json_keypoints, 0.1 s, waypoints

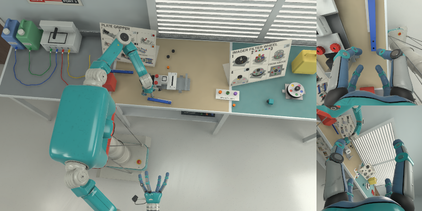R 419 -233 532, -10 99 -7, 92 12 36, 126, tips 0 -73 123, 72 0 123, 0 72 123, -72 0 123. L 294 361 109, 2 2 -100, 56 -83 0, 47, tips 0 31 123, 30 0 123, 0 -30 123, -31 0 123. Base. Camera 528 -316 1814, -9 32 -94, 99 10 -6
{"right": {"points": [431.4, -352.1, 540.5, 351.9, -241.9, 504.9, 486.8, -224.2, 558.2], "thumb": [0.0, -72.6, 123.2], "index": [72.4, 0.0, 123.3], "middle": [0.0, 72.4, 123.3], "ring": [-72.4, 0.0, 123.3]}, "left": {"points": [291.6, 359.2, 229.1, 313.5, 333.3, 109.1, 275.4, 388.9, 109.1], "thumb": [0.0, 30.5, 122.9], "index": [30.5, 0.0, 123.5], "middle": [0.0, -30.2, 122.9], "ring": [-31.0, 0.0, 122.7]}, "base": [0.0, 0.0, 0.000]}

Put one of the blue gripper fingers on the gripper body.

{"right": {"points": [431.8, -352.1, 540.4, 352.3, -241.9, 504.8, 487.1, -224.3, 558.2]}, "left": {"points": [292.5, 349.1, 204.0, 315.0, 324.9, 83.9, 272.3, 376.7, 84.2], "thumb": [0.0, 30.6, 122.9], "index": [30.1, 0.0, 123.5], "middle": [0.0, -30.3, 122.8], "ring": [-31.5, 0.0, 122.7]}, "base": [0.7, 0.0, -0.001]}
